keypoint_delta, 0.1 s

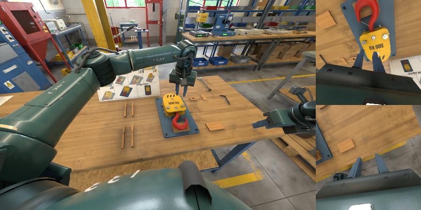R 417 347 250, 2 92 40, 100 0 -4, 40. L 118 325 436, 8 99 11, -93 4 37, 25. Base. Head 14 43. Camera 1339, 0 68 73, 100 0 0

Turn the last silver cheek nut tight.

R500500500499500500499499500 L445489490509498510514492529 B500500500
